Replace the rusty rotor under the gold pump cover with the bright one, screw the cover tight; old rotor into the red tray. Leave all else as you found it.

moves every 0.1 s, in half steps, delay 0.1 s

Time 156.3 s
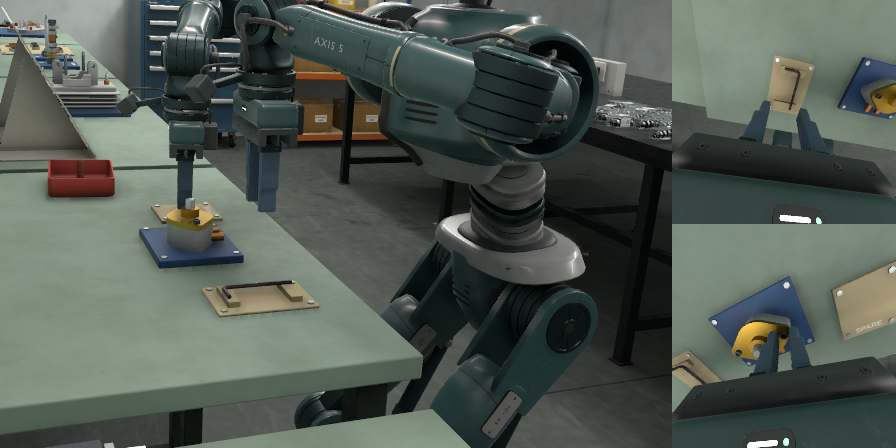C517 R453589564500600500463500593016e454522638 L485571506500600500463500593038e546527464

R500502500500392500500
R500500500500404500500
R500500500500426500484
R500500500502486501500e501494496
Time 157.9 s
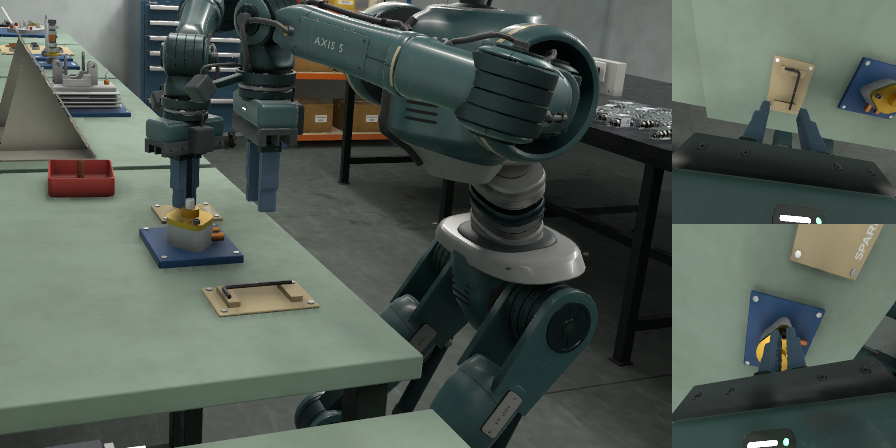C517 R453589564500600500573500569009e455519637 L485571506500600500463500593038e546527464

R500500500500612500500
R500500500500612500500
R500500500500612500500
R500500500499612502500
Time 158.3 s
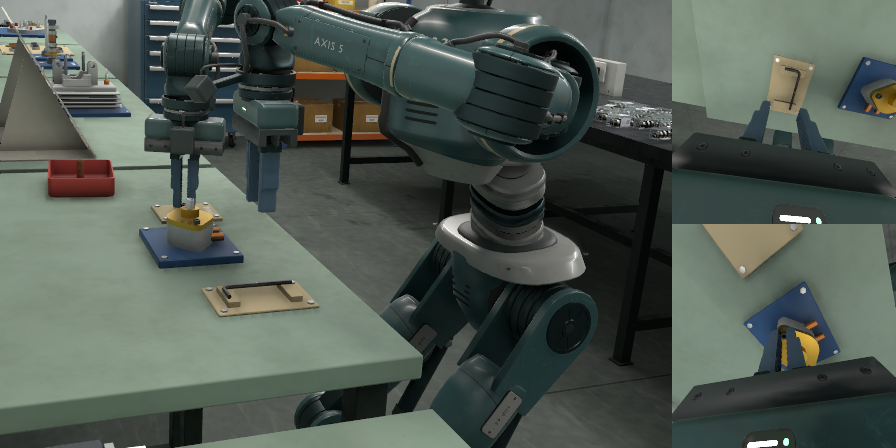C517 R453590564500600500600500493009e456515636 L485571506500600500463500593038e546527464

R500500500499612502500e506480494
R500500500500612500500
R500500500500610500500
R500500500500610500500e509478493
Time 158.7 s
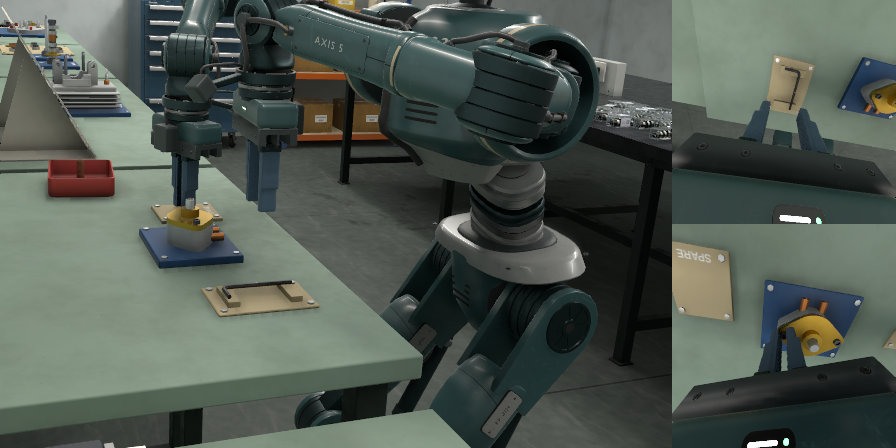C517 R453590564500600500562500421009e457512635 L485571506500600500463500593038e546527464

R500500500500612500500
R500500500500612500500
R500500500500610500500
R500500500499612502500
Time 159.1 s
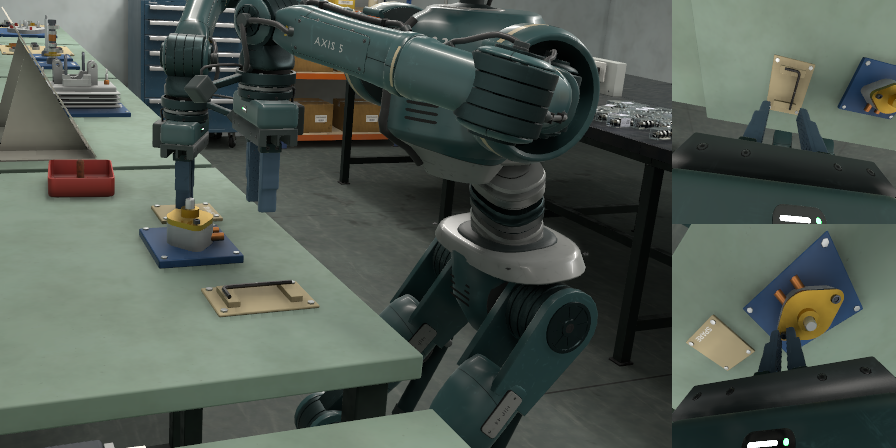C517 R453590564500600500484500401009e459507633 L485571506500600500463500593038e546527464

R500500500499610502500
R500500500500598500500e515474488
R500500500500580500500
R500500500500546500500
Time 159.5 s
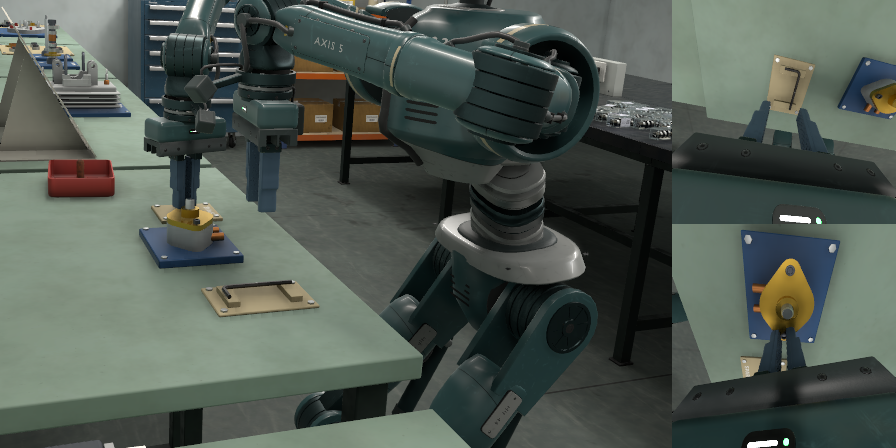C517 R453590564500600500414500449009e462501630 L485571506500600500463500593038e546527464

R500500500500516500500
hold
hold
R500500500500466500510
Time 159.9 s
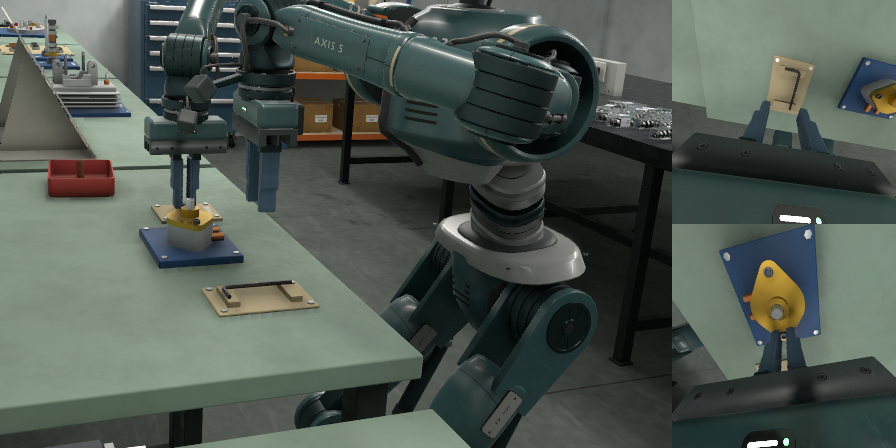C517 R453590564500600500408500461009e462501630 L485571506500600500463500593038e546527464

R500500500500432500507
R500500500500410500500
R500500500500396500500
R500500500500390500500
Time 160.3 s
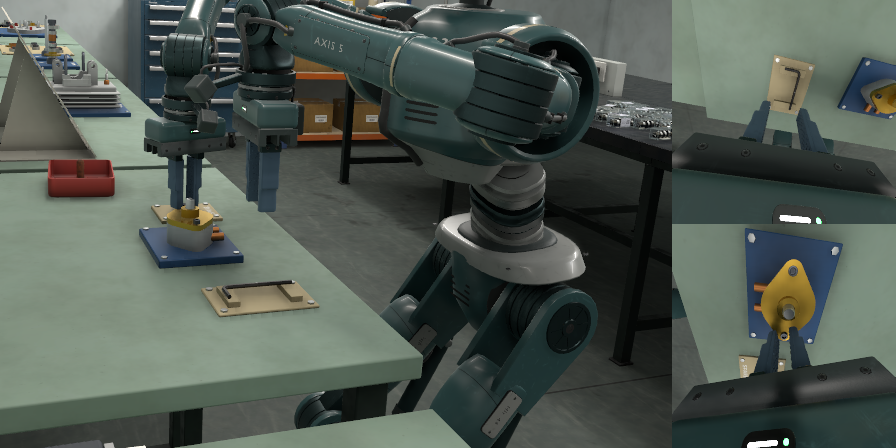C517 R453589564500600500440500420016e460505632 L485571506500600500463500593038e546527464

R500500500500390500500
R500502500502388501500
R500500500502390501500
R500500500500390500500e494514506
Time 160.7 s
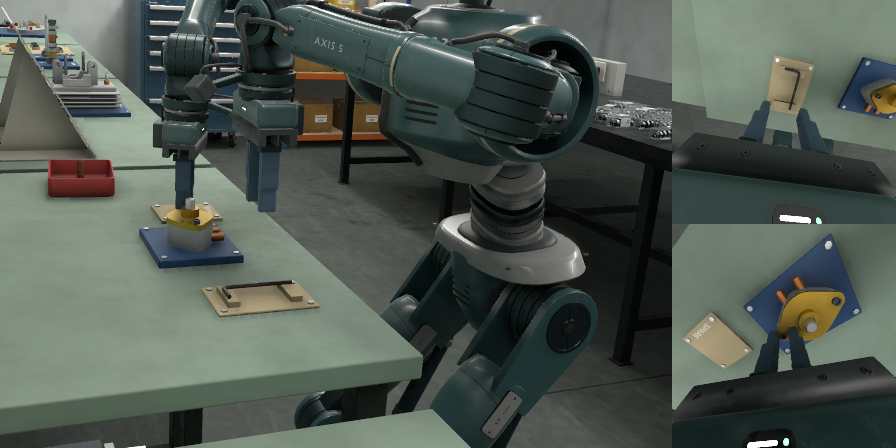C517 R453590564500600500509500400016e458509634 L485571506500600500463500593038e546527464

R500500500500388500500
R500500500500388500500
R500500500501388498500
R500502500500390500500
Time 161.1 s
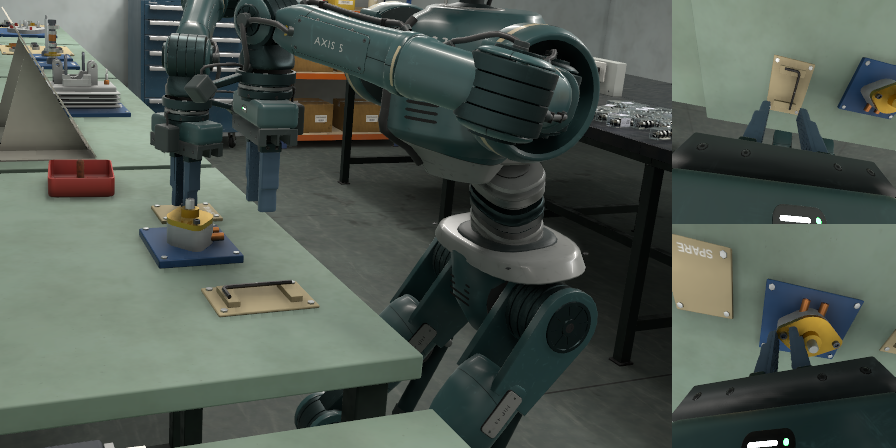C517 R453590564500600500585500448016e456514636 L485571506500600500463500593038e546527464

R500500500500390500500e497512503
R500500500500390500500
R500500500500388500500
R500500500500388500500
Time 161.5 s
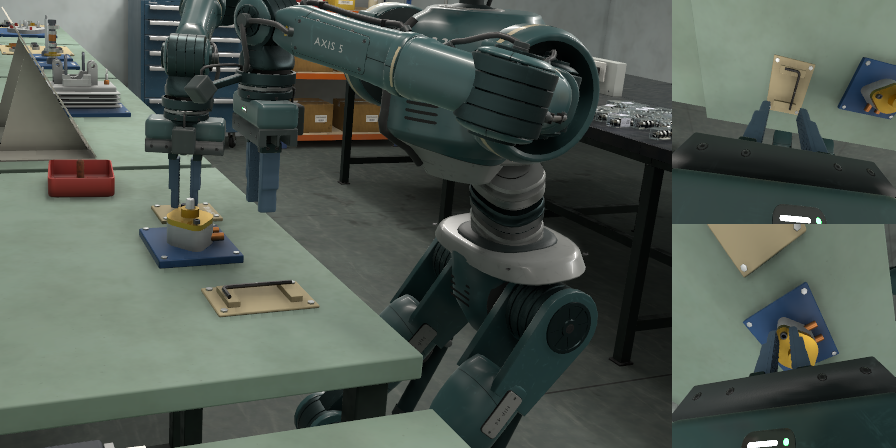C517 R453590564500600500598500517016e455517637 L485571506500600500463500593038e546527464

R500500500500390500500
R500500500500388500500e497510501
R500500500502388501500
R500500500500390500500
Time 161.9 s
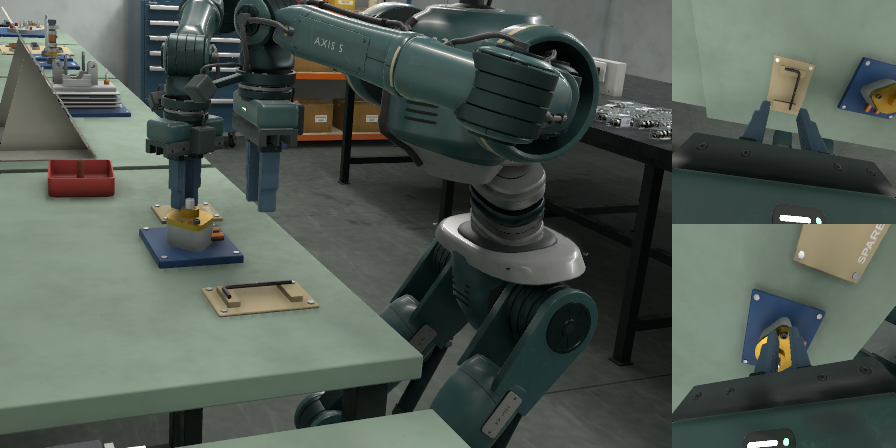C517 R453590564500600499553500585016e454520637 L485571506500600500463500593038e546527464

R500500500500388500500
R499500502500388500500e499506497
R500500500500388500500
R501500498500388500500
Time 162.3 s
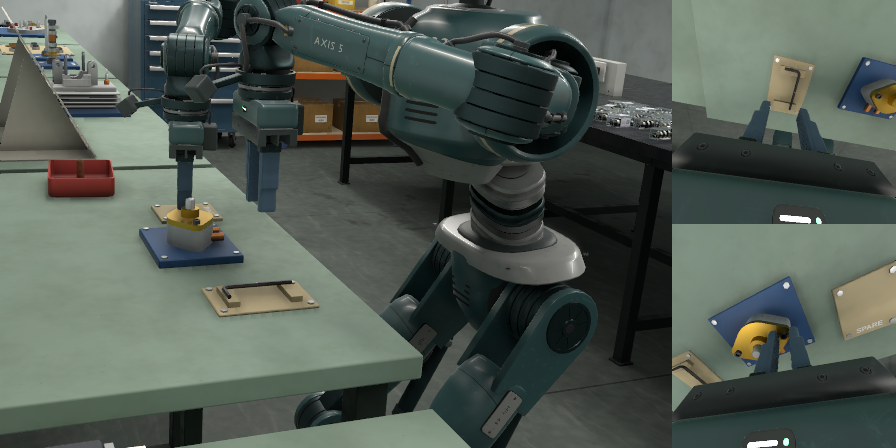C517 R453590564500600500473500596016e454522638 L485571506500600500463500593038e546527464

R500500500500392500500
R500500500502404501500
R500500500502426501484
R500500500500486500500
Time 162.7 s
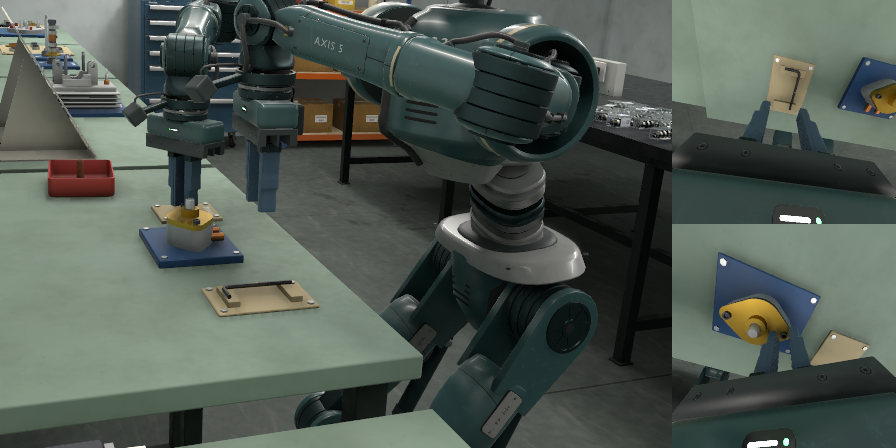C517 R453590564500600500409500542015e453525638 L485571506500600500463500593038e546527464

R500500500500548500500e502490501
R500500500500586500500
R500500500500604500500
R500500500500612500500
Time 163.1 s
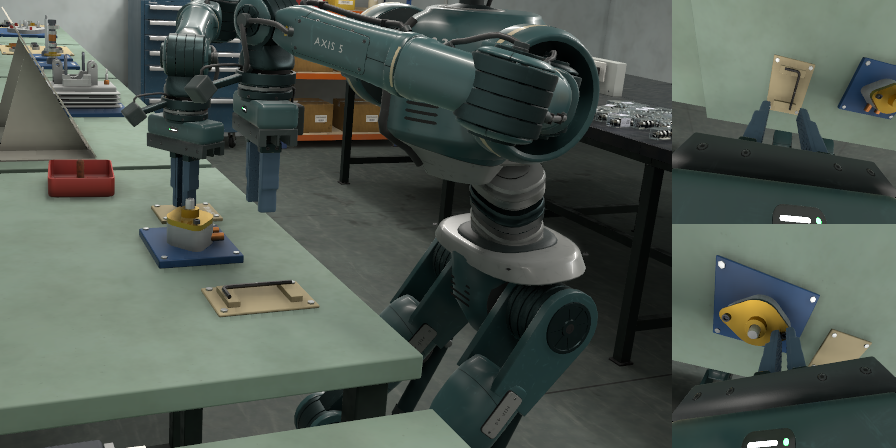C517 R453590564500600500424500565009e454524638 L485571506500600500463500593038e546527464

R500500500500612500500
R500500500500610500500e503484499
R500500500499612502500
R500500500499612502500
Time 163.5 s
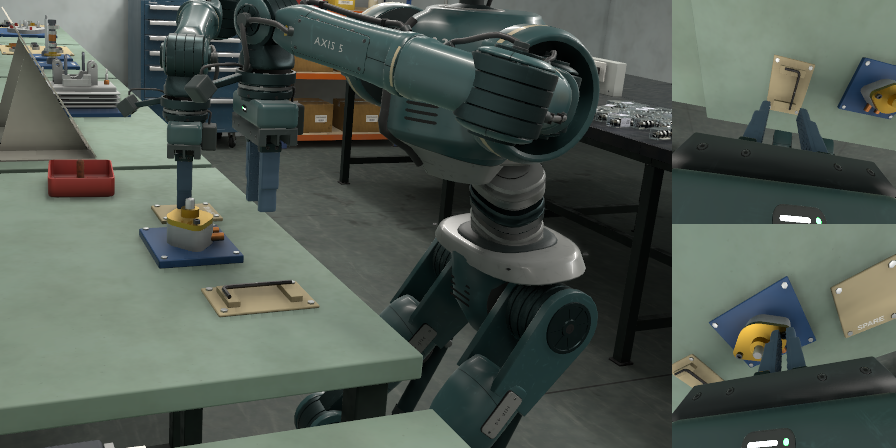C517 R453590564500600500497500600009e454522637 L485571506500600500463500593038e546527464

R500500500500610500500
R500500500498610499500e504486495
R500500500498610499500
R500500500500612500500
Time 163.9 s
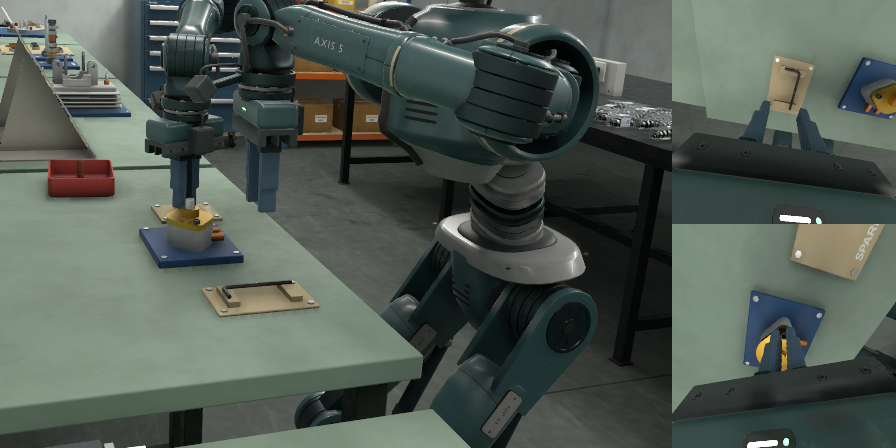C517 R453590564500600500572500569009e455519637 L485571506500600500463500593038e546527464

R500500500500610500500
R500500500500610500500
R500500500500612500500e506480494
R500500500500612500500
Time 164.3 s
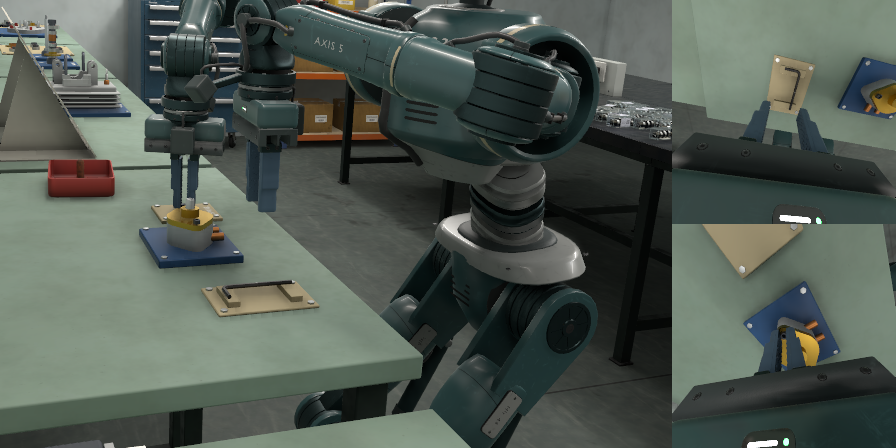C517 R453590564500600500600500493009e455516636 L485571506500600500463500593038e546527464

R500500500500612500500
R500500500500612500500
R500500500500610500500
R500500500500610500500e510476491
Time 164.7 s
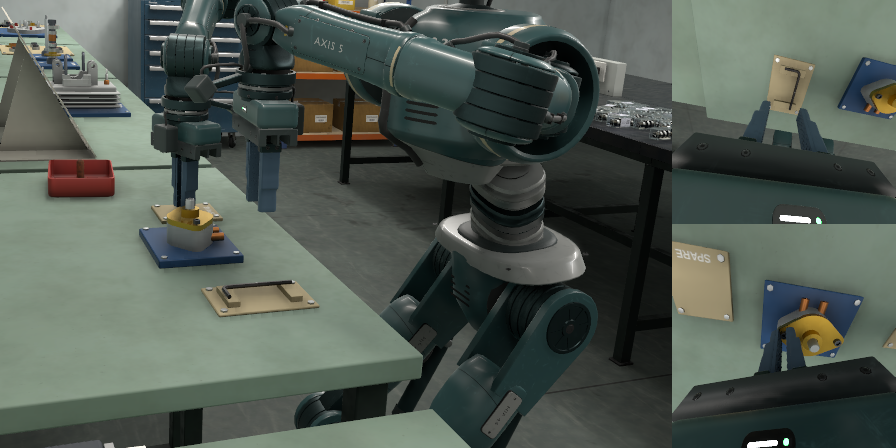C517 R453590564500600500553500415009e457512635 L485571506500600500463500593038e546527464

R500500500500612500500
R500500500500612500500
R500500500500610500500
R500500500500610500500
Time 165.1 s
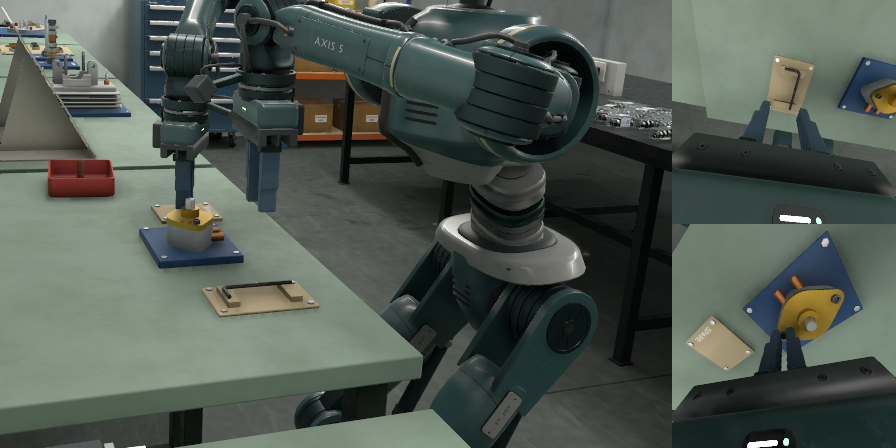C517 R453590564500600500483500401009e459508634 L485571506500600500463500593038e546527464

R500500500500608500500
R500500500500598500500
R500500500500580500500
R500500500500546500500
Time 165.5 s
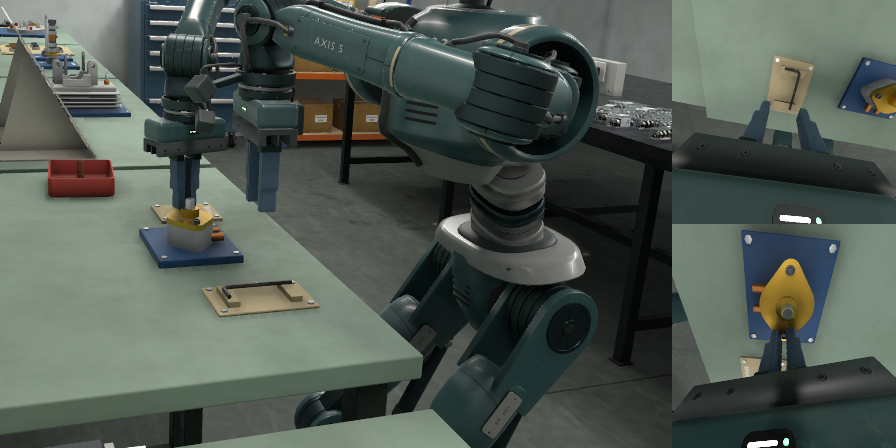C517 R453590564500600500418500442009e461504632 L485571506500600500463500593038e546527464

R500500500500516500500
hold
hold
R500500500500470500510
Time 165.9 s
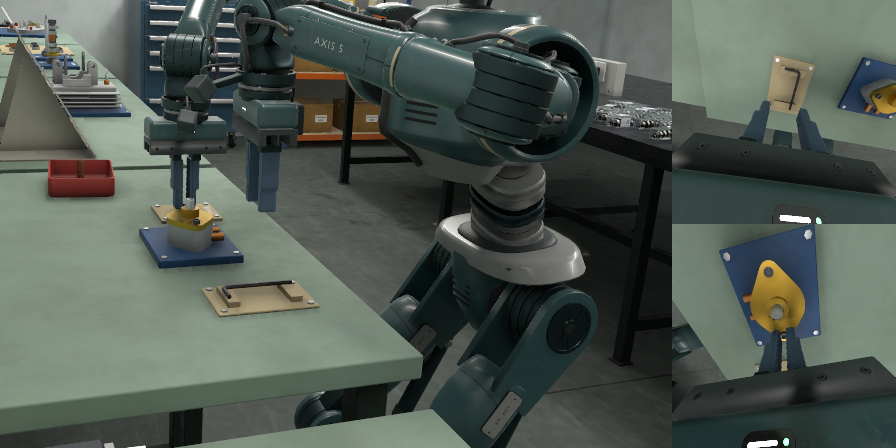C517 R453590564500600500408500461009e461503631 L485571506500600500463500593038e546527464

R500500500500438500508
R500500500502416501500e492514506
R500500500502404501500
R500500500500398500500
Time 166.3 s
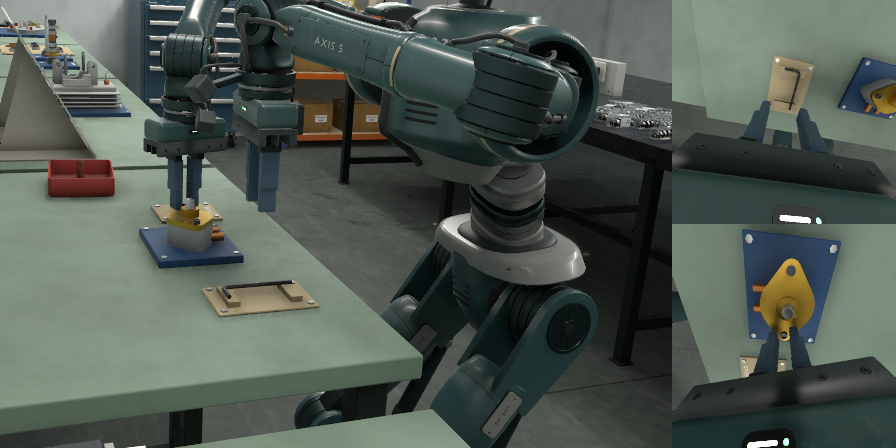C517 R453590564500600500430500429017e460505632 L485571506500600500463500593038e546527464

R500500500500396500500
R500502500500398500500
R500502500500398500500e494514506
R500500500500398500500
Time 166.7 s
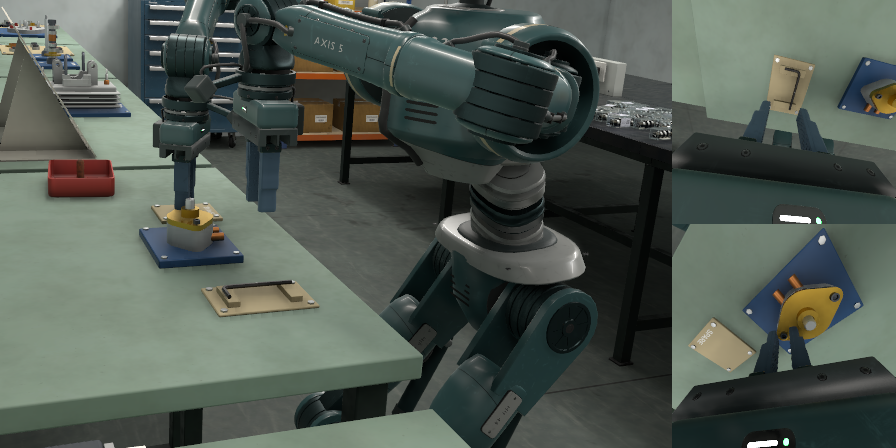C517 R453590564500600500508500400017e457510634 L485571506500600500463500593038e546527464

R500498500500398500500
R500500500500398500500
R500500500500398500500
R500502500502398501500
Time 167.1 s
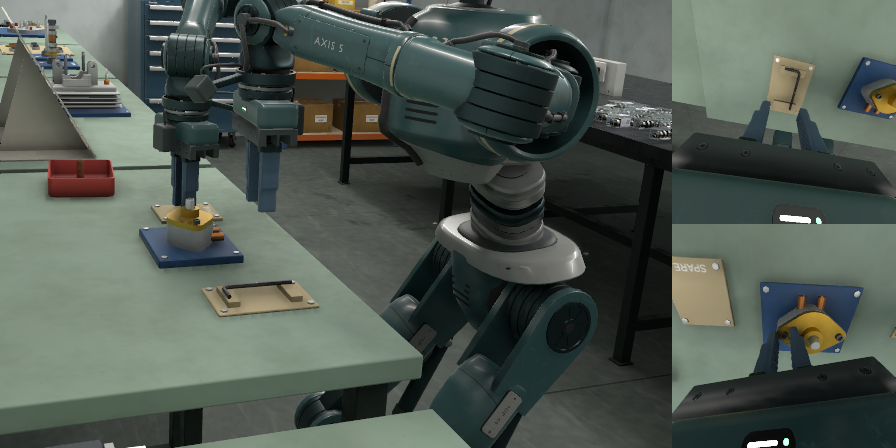C517 R453590564500600500575500434017e456514636 L485571506500600500463500593038e546527464

R500500500500398500500e497510501
R500500500500398500500
R500498500500398500500
R500500500500398500500
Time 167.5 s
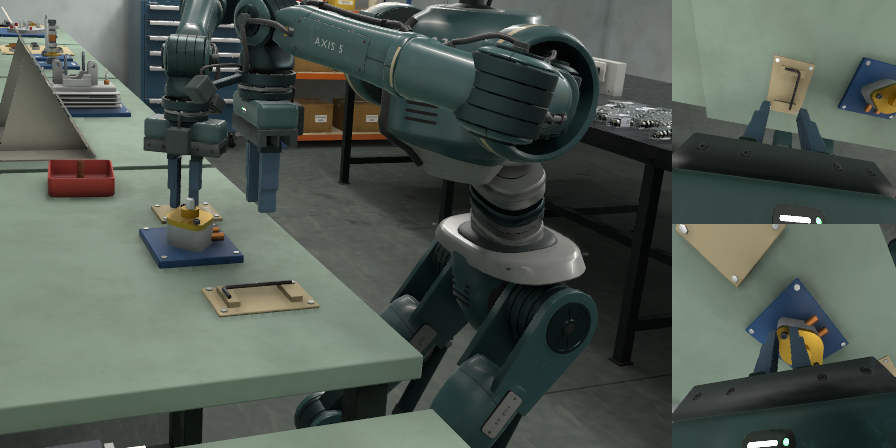C517 R453590564500600500600500495017e455516636 L485571506500600500463500593038e546527464

R500502500500398500500
R500502500502396501500
R500500500502396501500e498506499
R500500500500398500500
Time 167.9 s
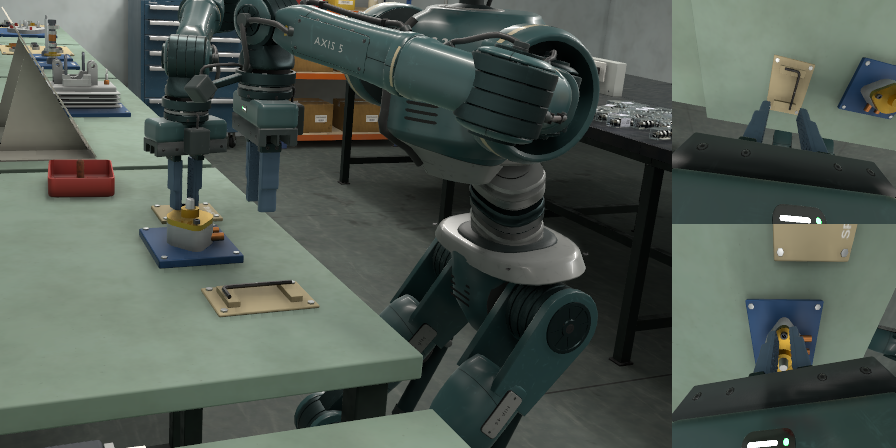C517 R453590564500600500568500573017e454520637 L485571506500600500463500593038e546527464

R500500500500400500500
R500500500500410500500
R500500500501432498484
R500500500501488498500
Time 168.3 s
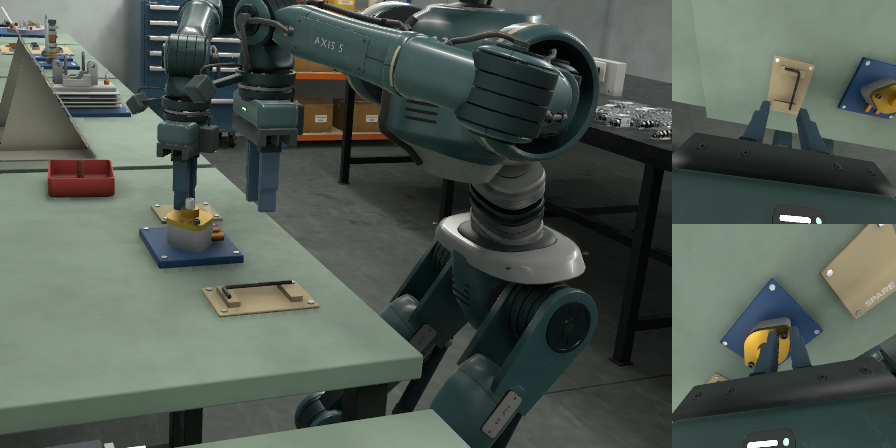C517 R453590564500600499512501599017e454522638 L485571506500600500463500593038e546527464

R500500500500544500500
R500500500499580502500e504484495
R500500500500596500500
R500500500500602500500
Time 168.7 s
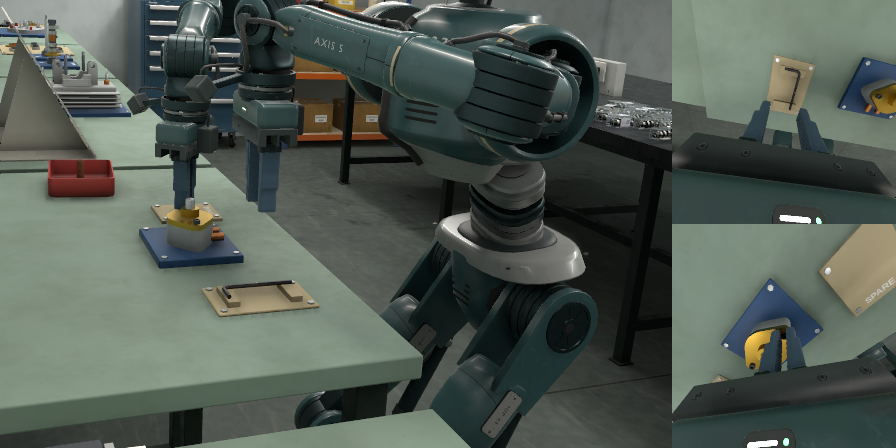C517 R453590564500600500531500595009e454521637 L485571506500600500463500593038e546527464

R500500500500602500500
R500500500500602500500
R500500500500602500500e504484495
R500500500500602500500
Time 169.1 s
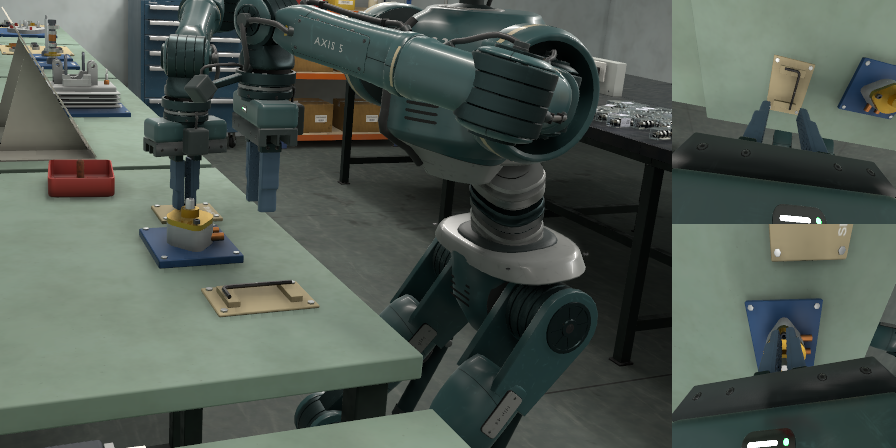C517 R453590564500600500588500547009e455519637 L485571506500600500463500593038e546527464

R500500500500602500500
R500500500500604500500
R500500500500604500500
R500500500500602500500e506480494
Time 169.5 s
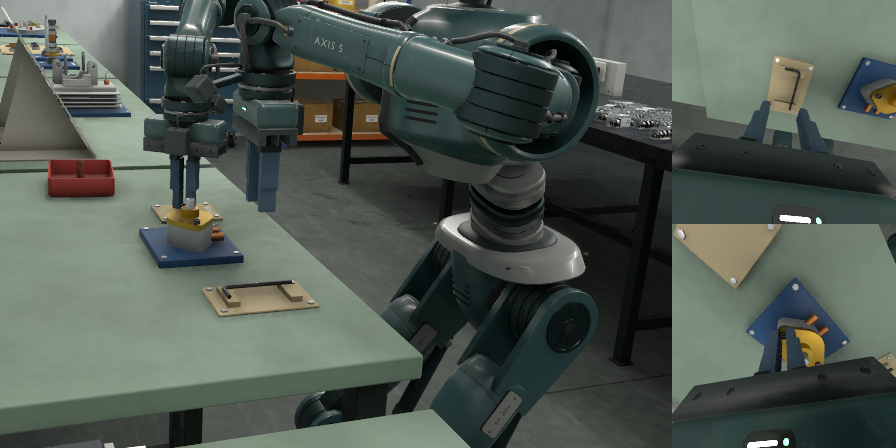C517 R453590564500600500596500473009e455516636 L485571506500600500463500593038e546527464

R500500500500602500500
R500500500499602502500
R500500500499602502500
R500500500500602500500
